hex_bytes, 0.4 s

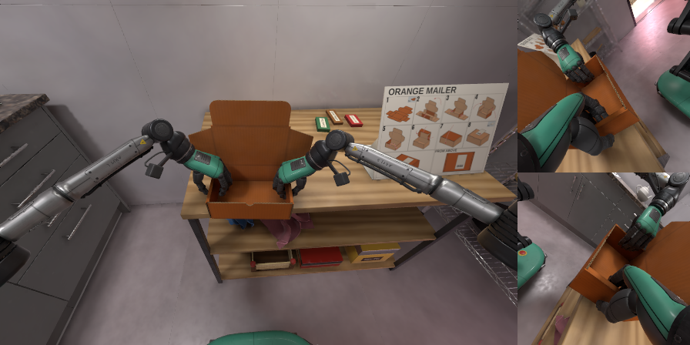R 93 477 367, -2 100 0, -100 -2 -1, 3, tips 15 37 123, 19 55 124, 4 56 123, -12 57 120, -28 56 109. L -129 452 362, -3 100 -1, -100 -3 -3, 30, tips 15 -25 124, 21 -69 126, 4 -70 125, -12 -70 122, -27 -72 109. Base. Head -4 38. Camera 1286, 1 72 70, 100 -1 0

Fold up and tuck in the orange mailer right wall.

800800800800800800FFF800800800800800800800800800800800800800800800800800800800800800D137F97AB8067FD85E8067FC8387FF80083F800801845800800800800800800
